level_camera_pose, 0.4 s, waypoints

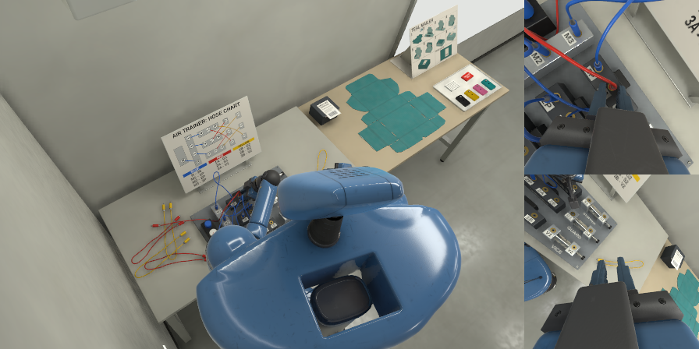R 316 1330 839, -47 74 48, 10 -50 86, 22. L -35 1525 843, -55 83 10, 17 0 98, 22. Base. Camera 1586, 3 85 53, 100 -4 0
R579833460453574548510450586022 L491881461445583510517500598022 B500500500

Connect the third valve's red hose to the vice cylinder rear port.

L501853460456586526538491592022
